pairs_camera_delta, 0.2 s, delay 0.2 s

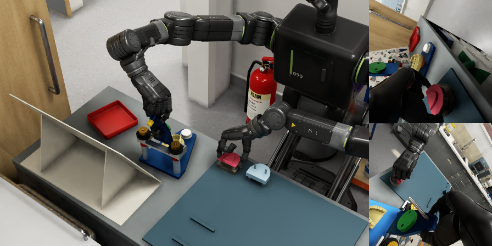R -80 -21 1561, -7 81 58, 85 35 -40, 20, tips 15 23 124, 14 70 125, 6 45 63, -10 43 56, -22 42 51. L 138 108 1683, -23 89 38, 82 39 -41, 39, tips 15 -9 124, 15 -82 126, 6 -43 72, -10 -40 64, -21 -39 58. Base. Camera 1293, -2 -72 -69

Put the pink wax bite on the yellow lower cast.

R: position x=+0 y=+0 z=+0 rotation rx=+0.0 ry=+0.0 rz=+0.1 grip=-15 thumb thumb_x=+2 thumb_y=+23 thumb_z=-7 index index_x=+4 index_y=-23 index_z=-7 middle middle_x=+0 middle_y=+0 middle_z=+0 ring ring_x=+0 ring_y=+0 ring_z=+0 little little_x=+0 little_y=+0 little_z=+0 | L: position x=-18 y=-25 z=-15 grip=-15 thumb thumb_x=+0 thumb_y=-6 thumb_z=+0 index index_x=+0 index_y=+5 index_z=+0 middle middle_x=+0 middle_y=+0 middle_z=-4 ring ring_x=+0 ring_y=+0 ring_z=-4 little little_x=+0 little_y=-1 little_z=-4 | base forward=+0 left=+0 turn_left=+0.0
